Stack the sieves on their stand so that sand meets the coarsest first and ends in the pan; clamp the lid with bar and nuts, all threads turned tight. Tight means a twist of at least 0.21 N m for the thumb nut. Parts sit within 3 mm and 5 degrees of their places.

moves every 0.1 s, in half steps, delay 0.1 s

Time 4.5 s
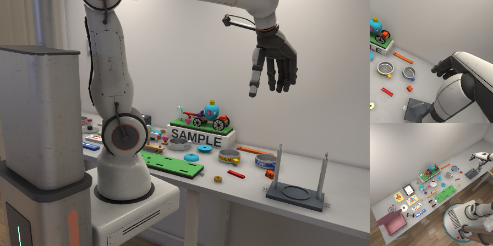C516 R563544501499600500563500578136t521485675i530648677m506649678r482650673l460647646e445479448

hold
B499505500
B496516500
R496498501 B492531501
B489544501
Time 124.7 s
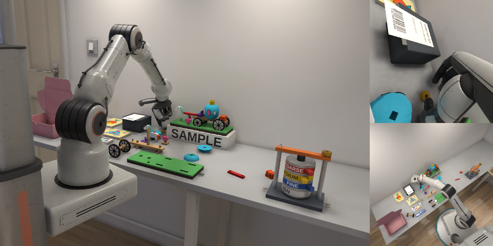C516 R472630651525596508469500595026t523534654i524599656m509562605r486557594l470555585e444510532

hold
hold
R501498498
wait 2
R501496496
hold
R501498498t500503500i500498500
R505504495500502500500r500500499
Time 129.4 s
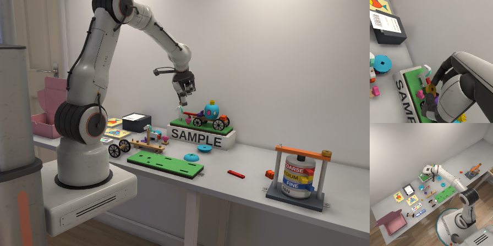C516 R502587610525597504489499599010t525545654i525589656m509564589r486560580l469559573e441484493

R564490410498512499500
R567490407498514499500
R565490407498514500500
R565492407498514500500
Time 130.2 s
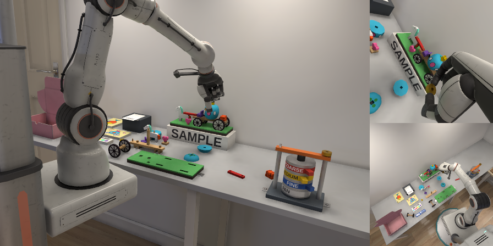C516 R530583571526597499508499600010t525545654i525589656m509564589r486560580l469559573e440480479

R566490409498512500500
R566490409498512499500
R564490410498514499500
R564490411498514499500
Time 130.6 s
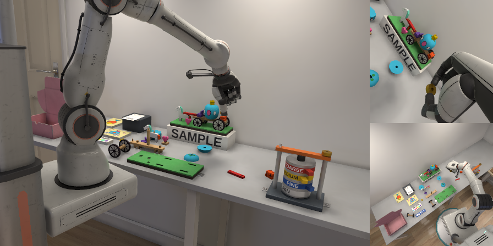C516 R544581552526597497517498598010t525545654i525589656m509564589r486560580l469559573e441480476

R566492411498512499500
R566492409498512499500
R566490409498514500500
R564490410498514500500t499506498r499501499
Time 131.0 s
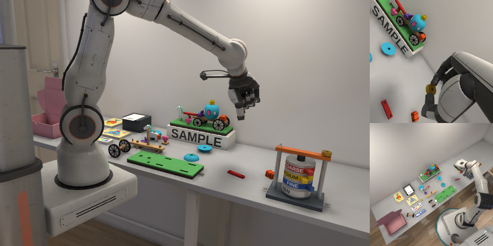C516 R559580532525597495527498596010t525545654i525589656m509564589r486560580l469559573e446481474

R562490412498512499500
R564488411498512499500
R564490411498514499500
R564492411500514498500
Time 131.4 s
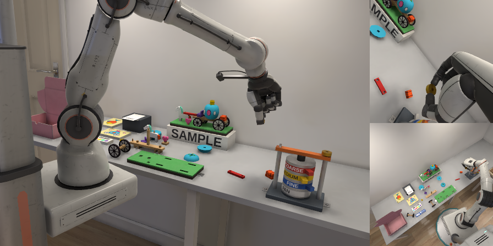C516 R573578513524597492535499594010t524545654i525589656m509564589r485561579l469559572e453483471

R558498419500512498500
R546516437498510499500
R530536457498506499500
R515542478
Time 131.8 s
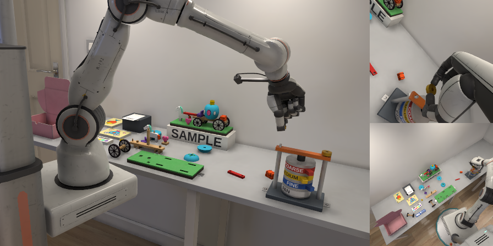C516 R584580497523597490543499590010t524545654i525589656m509564589r485561579l469559572e461486468

R504534493500502498500
R498518499
Rt501504499i501495498
Rt501503499i501496498
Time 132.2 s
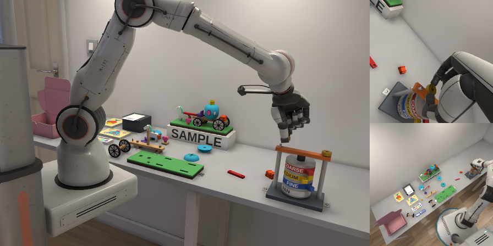C516 R586586495524597490544499590010t524545654i525589656m509564589r485561579l469559572e463487468

Rt501502500i501497499m500500501r500500501
Rt500502499m500500502l501500501
Ri500497499r500500502l501499502
R497498503m500499502
